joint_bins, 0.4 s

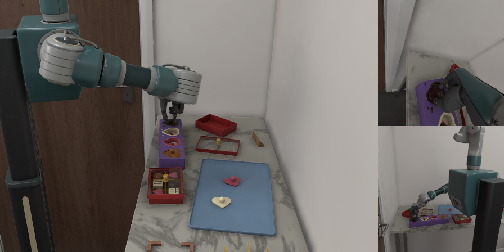R joints 74 -2 -104 93 -144 66 -104, 437 242 60, 0 -2 -100, 83 56 -1, 13, tips 15 26 125, 15 68 126, 7 42 70, -9 39 62, -21 40 57. Torso joints 812. Base. Camera 97 -1210 716, 25 87 -42, 96 -27 1

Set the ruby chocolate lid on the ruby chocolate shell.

135 135 133 140 134 136 130 42 128 127 128 128 129 128 128 128 129 128 128 130 128 127 129 128 128 128 128
